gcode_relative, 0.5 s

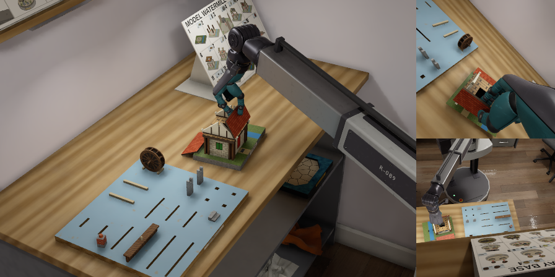R 641 -473 1000, -41 8 -91, 89 -18 -42, 12, tips 14 34 121, 23 60 122, 6 61 122, -8 29 67, -18 31 59. Base. Camera 336 1049 1954, 20 -80 -56, -97 -24 -2

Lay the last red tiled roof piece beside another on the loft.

G91 G1 X3.5 Y-1.0 Z2.0 A-0.7 B-2.6 C0.0 S13.5
M100 (ring) 0.1 1.0 2.0
M100 (little) -0.5 -0.1 1.1
